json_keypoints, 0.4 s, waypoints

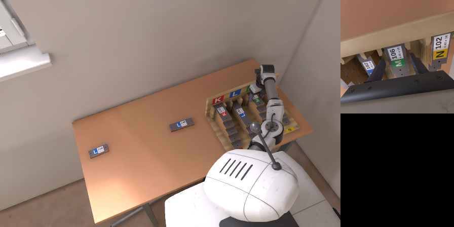R 694 -516 113, 0 0 -100, 0 -100 0, 66. Base. Camera 54 216 1322, 51 -16 -84, -37 -93 -5
{"arm": {"points": [694.2, -515.7, 233.0, 693.7, -473.0, 112.9, 694.0, -559.0, 113.1]}, "base": [0.0, 0.0, 0.000]}

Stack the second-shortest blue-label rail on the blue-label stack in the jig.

{"arm": {"points": [697.3, -471.8, 288.5, 704.2, -432.5, 168.5, 692.2, -511.7, 168.6]}, "base": [-0.1, 0.2, 0.000]}
